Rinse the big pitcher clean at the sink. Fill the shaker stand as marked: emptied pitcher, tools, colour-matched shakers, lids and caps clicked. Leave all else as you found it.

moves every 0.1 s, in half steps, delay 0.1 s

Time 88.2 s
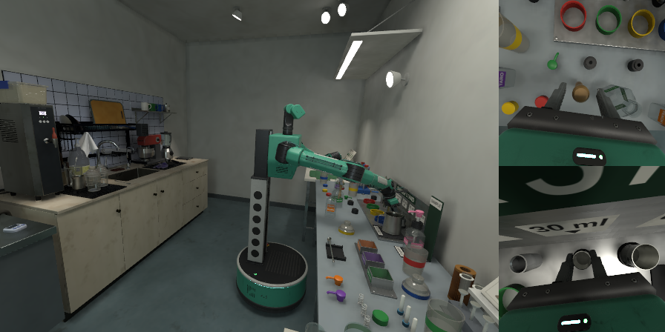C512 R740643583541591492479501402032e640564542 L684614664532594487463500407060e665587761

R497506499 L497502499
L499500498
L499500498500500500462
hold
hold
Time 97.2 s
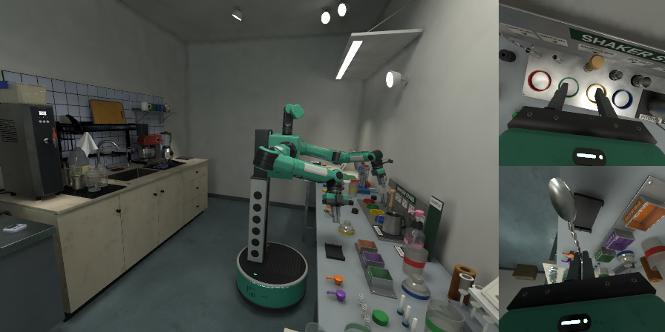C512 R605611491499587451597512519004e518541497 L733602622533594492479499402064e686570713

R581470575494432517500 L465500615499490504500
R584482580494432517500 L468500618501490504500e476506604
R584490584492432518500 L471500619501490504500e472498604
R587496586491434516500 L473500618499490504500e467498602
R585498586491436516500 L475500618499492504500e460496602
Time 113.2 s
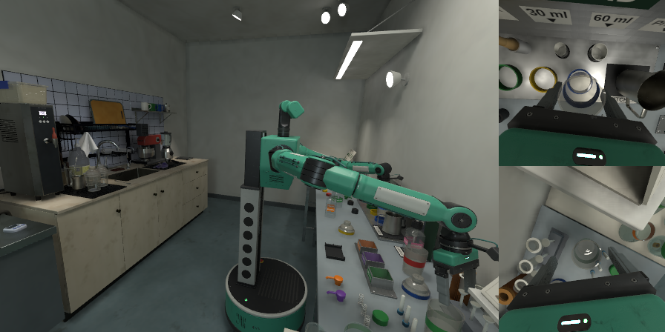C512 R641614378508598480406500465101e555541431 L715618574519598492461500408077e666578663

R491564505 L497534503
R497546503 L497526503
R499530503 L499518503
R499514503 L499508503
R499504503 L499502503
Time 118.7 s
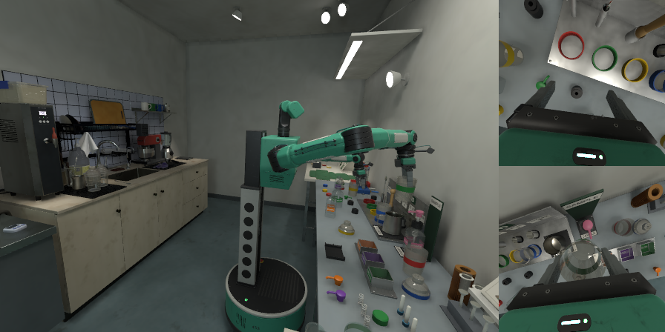C512 R689568506518598493462500408076e600513459 L712612649521598497488500401102e640568720

R539498607502484499500e565500572
R540498605502484499500e562502575
R541498606499484498500
R540500605499484498500
R538506605499482498500
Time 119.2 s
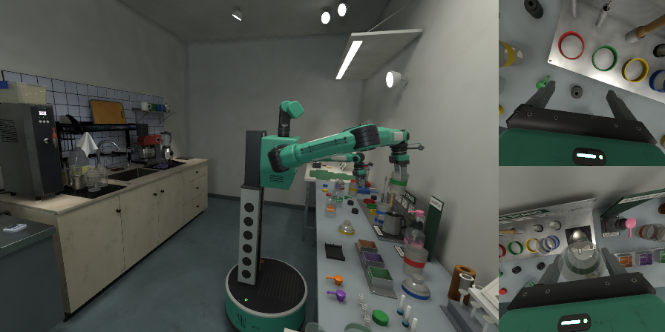C512 R700568534519598496476500403076e616512478 L712612649521598497488500401102e640568720

R538508603501482497500
R538512603501482497500
R537520595500484500500
R531530585500484500500
R526542571501486497500
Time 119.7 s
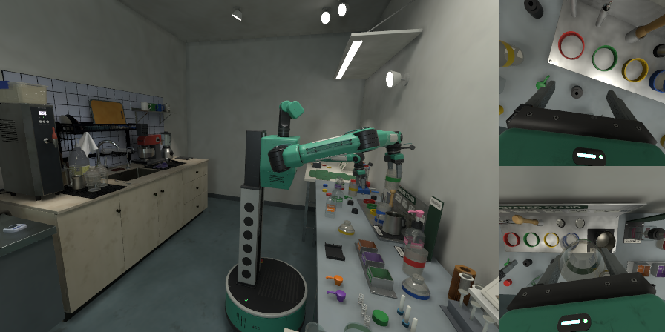C512 R711571562519598499491500400076e629517501 L712612649521598497488500401102e640568720

R516560545501488497500
R505572519499490498500e514538520
R499566503499492498500
R497550499
R497532499500498500500
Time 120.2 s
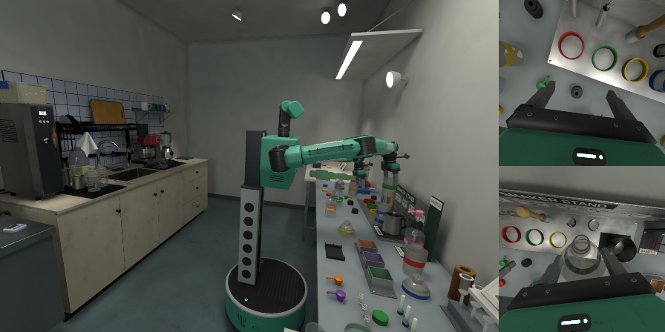C512 R715587573520598501502500400076e633526510 L712612649521598497488500401102e640568720

R497520499500498500500
R497508497
R495502498
hold
R497498499
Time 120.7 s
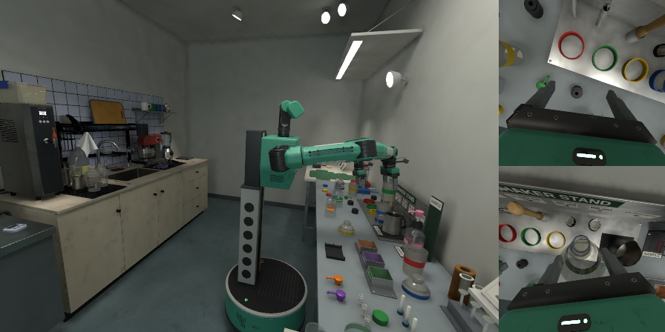C512 R715593573520598501503500400076e634529510 L712612649521598497488500401102e640568720

hold
hold
hold
hold
R495498498 L497496497
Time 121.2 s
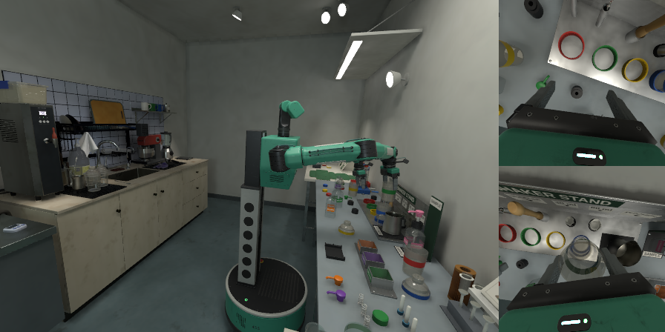C512 R715593573520598501503500400076e634529510 L712612649521598497488500401102e640568720

R494498494 L495496493
hold
hold
hold
hold
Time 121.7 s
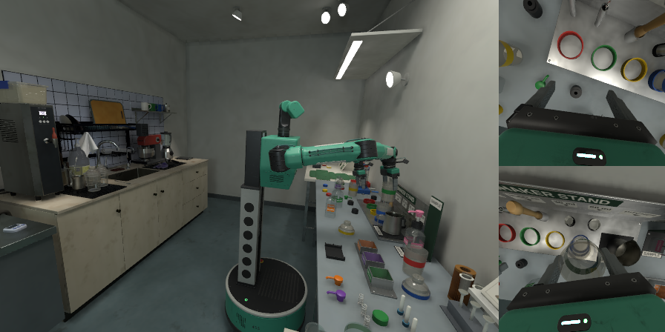C512 R715593572520598501503500400076e634529509 L712612648521598497488500401102e640569720

B500503500
B500511500
B500524500
L499500504 B500537500
B500548500
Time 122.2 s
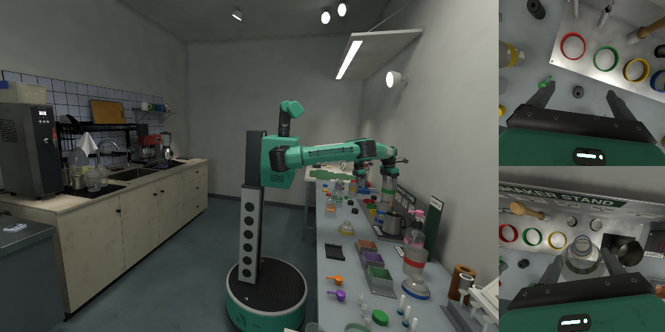C512 R716593576520598501503501400076e635529514 L713611651521598498488500401102e641569724

B499555500
B499560499
B500563499
B500562500
B499558500
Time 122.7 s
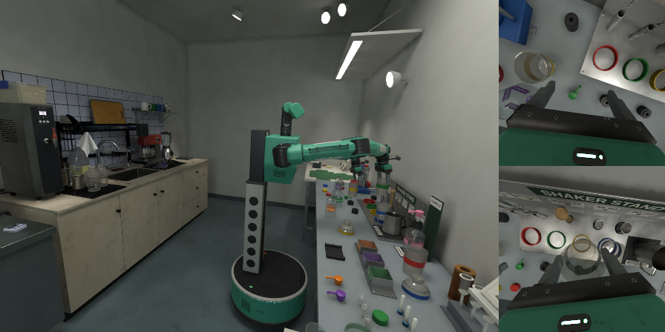C512 R723593604520598501503500400076e643529542 L721612680521598497488500401102e649569752

B499552500
B500544500
B500532500
B500519500
hold
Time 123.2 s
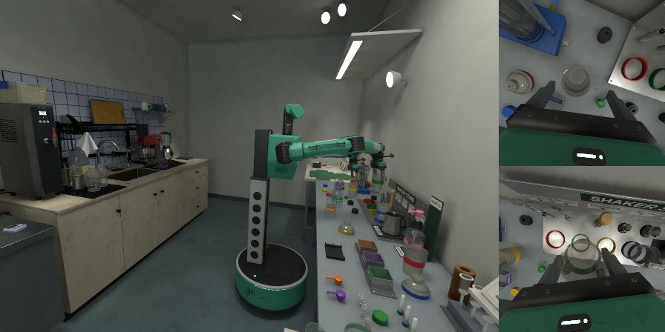C512 R730593629520598501503500400076e649529565 L728612705521598497488500401102e656569776

hold
hold
hold
hold
hold
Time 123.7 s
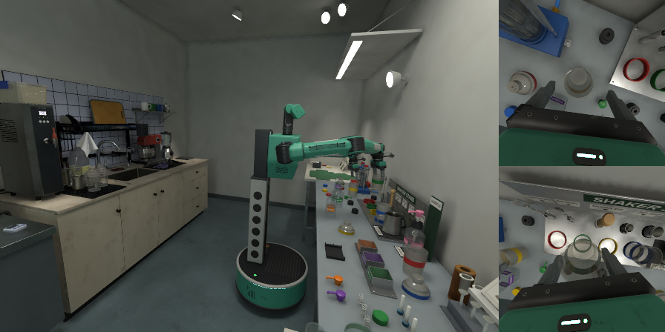C512 R731593630520598501503501400076e650529567 L728612705521598498488500401102e657569778

hold
hold
hold
hold
R498538501
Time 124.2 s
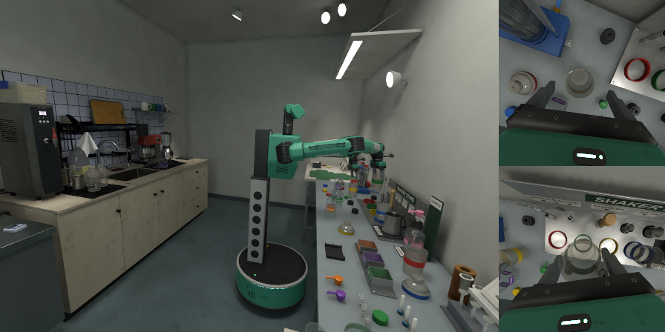C512 R731593630520598501503500400076e650529567 L728612706521598497488500401102e656569778

R498580501
R498594501
R497580499
R496560501
R496542501
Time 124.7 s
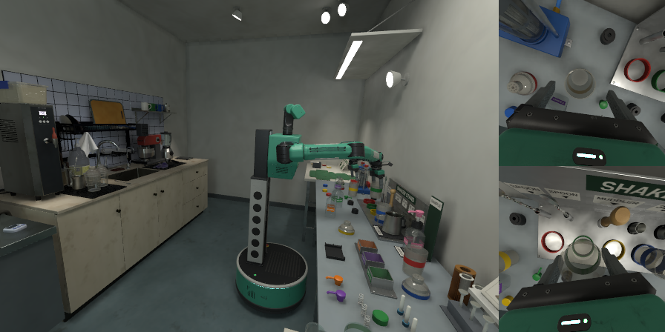C512 R731610631520598501503500400076e651538568 L728612706521598497488500401102e656569778

R497526499
R497516499
R497508499
hold
hold
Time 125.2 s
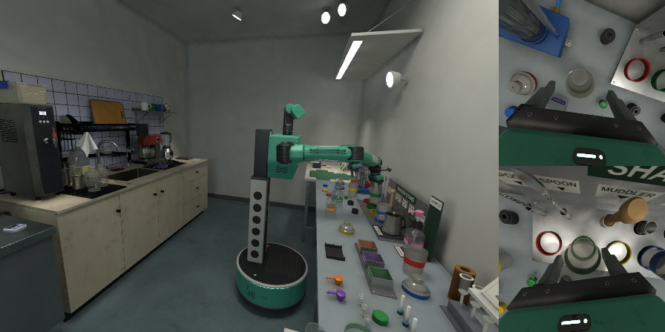C512 R731618631520598501503500400076e652542569 L728612706521598497488500401102e656569778

hold
R494516500 L504532501
R489536500 L509566501
R492544501 L507578502
R497536499 L502562499500500500500
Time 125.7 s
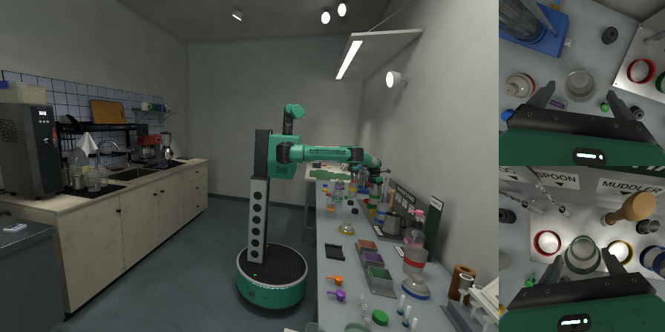C512 R730622631520598501503500400076e652545569 L729619706521598497488500401102e656571777

R497528499 L497544499
R497516497 L496526499
R495508498 L497512499
L497504499
R497500499
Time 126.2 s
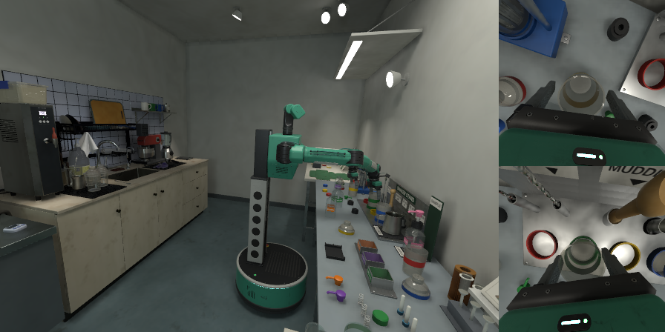C512 R730629631520598501503500400076e652548570 L730630706521598497488500401102e656575777

hold
hold
L497498499500500500466
hold
hold
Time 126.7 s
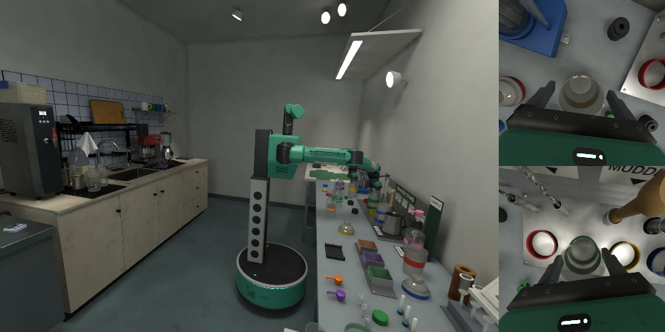C512 R730629631520598501503500400076e652548570 L730630706521598497488500401101e656575777

hold
hold
hold
R497500499500500500519 L499464498
R497496499 L499430498
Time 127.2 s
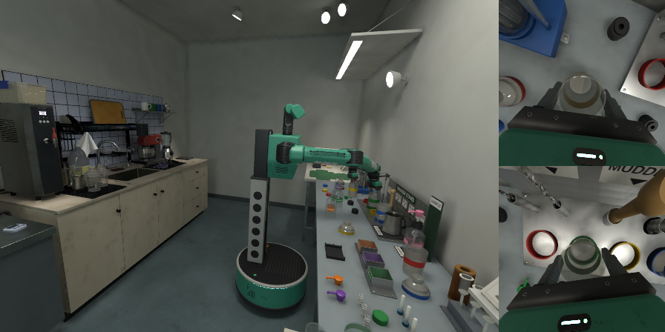C512 R730629631520598501503500400076e652549570 L730630706521598497488500401077e655575777

R494468500 L499404498
R484436504 L497396499500504500500e513464500
R457424509499504498500 L497388492500506500500
R429434509500508500500 L497388480500508500500
R419452476500510500500e478446440 L493408447500516500500
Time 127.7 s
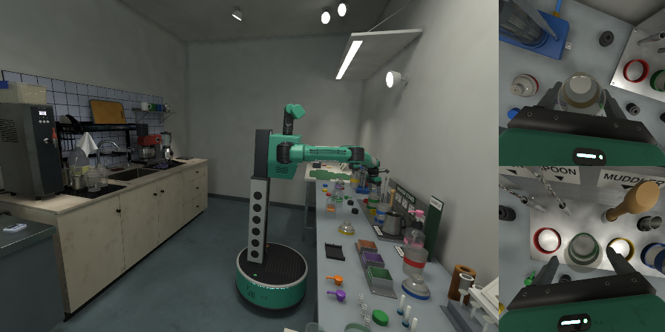C512 R726619632521598501502500400095e651542567 L730607706521598497486500401077e658567777

R424468436501512502506 L493432415502522499500
R434482407501512502500 L490462391502526499500
R443490395501512502500 L491484382500526500500
R450494391501510502500 L489496383500526500500e550508420
R453494389500510500500 L487496383500526500500e547500419
